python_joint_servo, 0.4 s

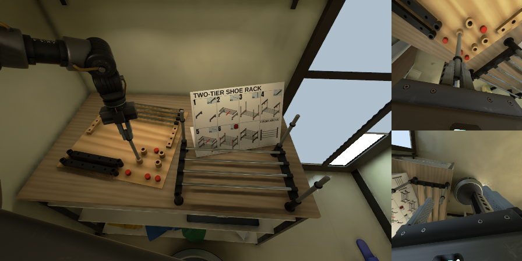R joints 151 59 -133 126 -84 29 -155, 383 -419 394, 0 0 -100, -84 -54 0, 110. L joints 108 45 -127 99 -67 25 -9, 469 354 200, -25 -14 -96, 49 -87 0, 13. Torso joints 843. Head 13 49. Camera 126 17 706, 64 14 -76, 22 -98 0
right.servo_j([2.633, 1.028, -2.319, 2.202, -1.465, 0.514, -2.707])
right.gripper.move(0.110)
left.servo_j([1.892, 0.782, -2.220, 1.733, -1.171, 0.438, -0.162])
left.gripper.move(0.013)
torso.move(0.843)
head.move(0.221, 0.861)

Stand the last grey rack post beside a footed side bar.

right.servo_j([2.634, 1.030, -2.319, 2.203, -1.466, 0.514, -2.707])
left.servo_j([1.919, 0.785, -2.213, 1.743, -1.193, 0.455, -0.159])
left.gripper.move(0.000)
